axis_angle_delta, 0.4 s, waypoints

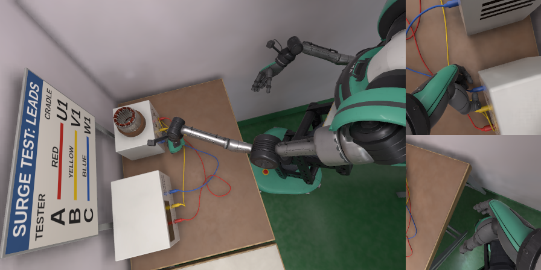R 340 -25 943, -15 85 -51, 64 -31 -71, 96, tips 15 -12 123, 21 106 124, 4 106 125, -13 107 122, -28 104 102. L 604 410 898, 72 -14 -68, 57 -44 69, 14, tips 17 -26 107, 17 -68 108, 6 -43 75, -10 -40 66, -22 -39 59. Base. Camera 239 531 1751, 25 -26 -93, -85 -53 -9

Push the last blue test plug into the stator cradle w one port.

left position: -5.2 -4.6 5.0; rotation: 0.36 -0.09 -0.93 8.1; gripper: 1.5; thumb: 0.0 0.1 0.0; index: 0.0 0.0 0.0; middle: 0.0 0.0 -0.1; ring: 0.0 0.0 0.0; little: 0.1 0.0 0.1
base: 0.0 0.0 0.0
